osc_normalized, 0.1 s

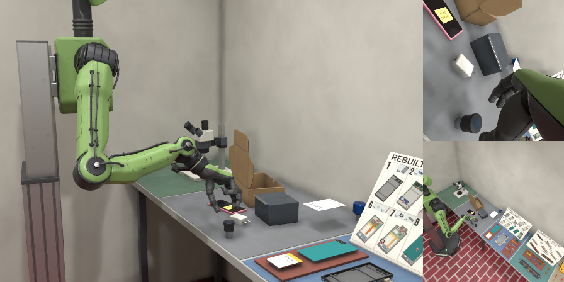R 416 -351 97, 10 -50 -86, 98 18 0, 51, tips 15 13 124, 24 80 126, 6 80 125, -10 40 66. Base. Camera -114 -1578 561, 36 91 -19, 93 -36 0

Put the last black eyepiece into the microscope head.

[0.003, 0.000, 0.001, 0.000, 0.000, 0.000, -0.07, 0.000, 0.000, 0.000, 0.000, 0.000, 0.000, 0.000, 0.000, 0.000, 0.000, 0.000, 0.000, 0.038, 0.000, -0.033]
